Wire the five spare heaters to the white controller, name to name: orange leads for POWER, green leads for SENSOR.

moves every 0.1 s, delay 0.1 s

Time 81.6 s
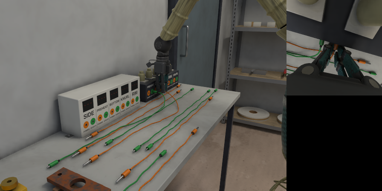C518 R523593559499600500554500584012e583439519

R493500504
R493500505
R492500505
R491500506
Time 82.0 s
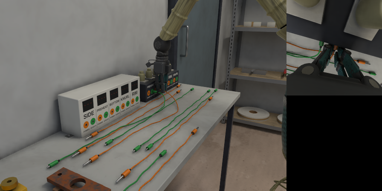C518 R523593559500600500554500584012e582439519

R490500507
R489500508
R499501500501500501500
hold
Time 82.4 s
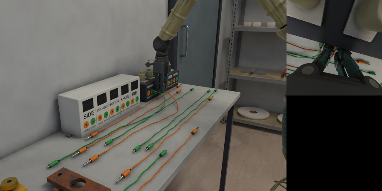C518 R523593559500600500554500584013e582440519

hold
hold
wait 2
R500500499501500501500
hold
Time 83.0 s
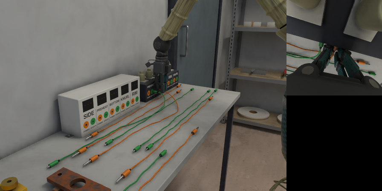C518 R523593559500600501554500584012e582439519

hold
R500501500500500501512
R499500500
hold
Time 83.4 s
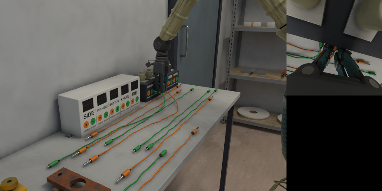C518 R523593559499600501554500584019e582439519

R500498499
R501497499
R501495499
R503488498
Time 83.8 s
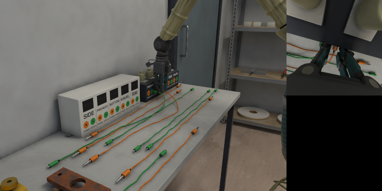C518 R523593559499600501554500584024e583439518

R506481496500501500532
R509480497500504500500
R510484500500509500500
R510492505500517500500
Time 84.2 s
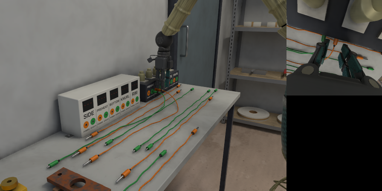C518 R525586558498600501556500583050e587434515

R512498510500524500500
R514500512500529500500
R515499513500532500500
R516499514500533500500
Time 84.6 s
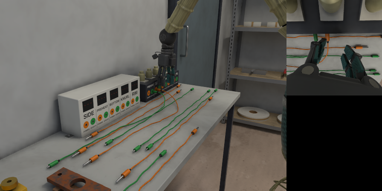C518 R530584562499600501581500559056e586433511

R516500514500533500500
R516500514500533500500
R515500514500533500500
R515499514501533500500
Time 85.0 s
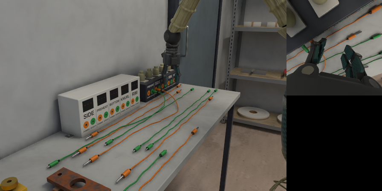C518 R537584569499600501599501512056e583434507

R516499514501532500500
R515500512500530500500
R512502510500526501500
R509507508500519500500
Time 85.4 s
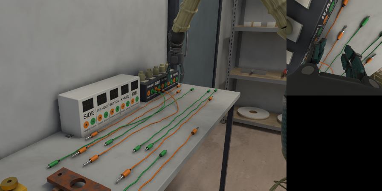C518 R543584575500600501593501464056e578436503

R507511506500513500500
R503515503500507500500
R501515501
R500511499
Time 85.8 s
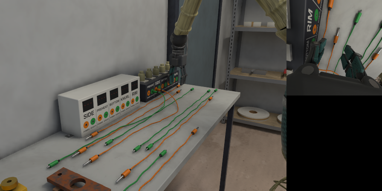C518 R546589578500600501583501445056e574439505

R500506499501500500500
R500502499
R500500499500500500500
hold
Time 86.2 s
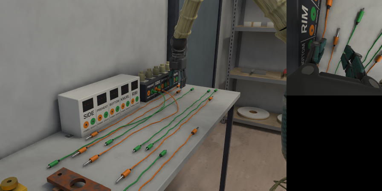C518 R546592578500600502583501445056e573441506

hold
R500508500500499500468
R500517499
R500522499500499500500
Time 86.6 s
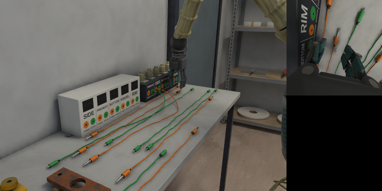C518 R546593577500600502583501445056e573442507

R500522500
R500516500
R500509500
R500504499
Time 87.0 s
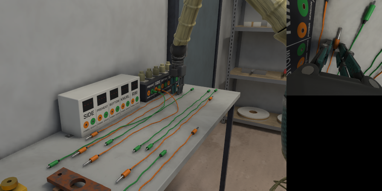C518 R546602578500600501584501446024e570446512

hold
R500503499500500500476
hold
hold
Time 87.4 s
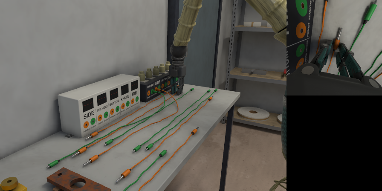C518 R546603577500600501584501446024e571446513

R499503500501500500500
hold
hold
hold
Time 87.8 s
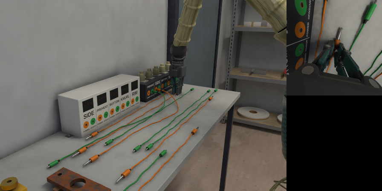C518 R546603577500600501584501446012e570447513

hold
R500493500
R500481500
R500467499500498500500
R501459497500496500500
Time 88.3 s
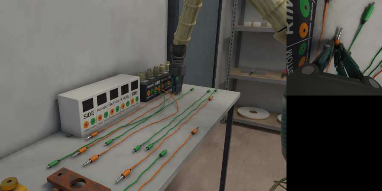C518 R546599578500600501584501446012e572444511

R502465496500491500500
R502477495500484499500
R502489493500476499500
R502496490500469499500
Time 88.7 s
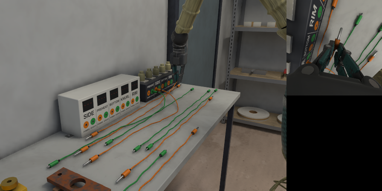C518 R547585576500600502591501459012e579436504

R503499489500466500500
R504500489500466500500
R504501489500466500500
R503500488500466500500
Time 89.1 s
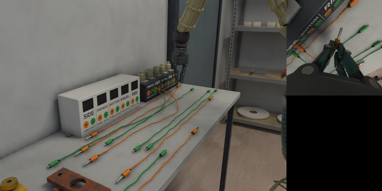C518 R548584572499600502600501507012e588431510

R503500488500466500500
R503500489500466499500
R503500489500467499500
R502501490500470500500
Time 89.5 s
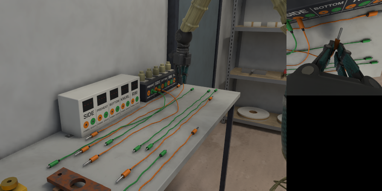C518 R550584567498600502583501556012e598428516

R500505493500477500500
R497510498500483500500
R491518503500490500500
R487522508
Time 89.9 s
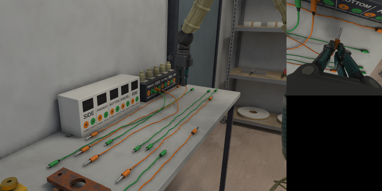C518 R550587564498600501557500582012e602429522

R485517510500499500500
R486507509
R490500506
R495499504
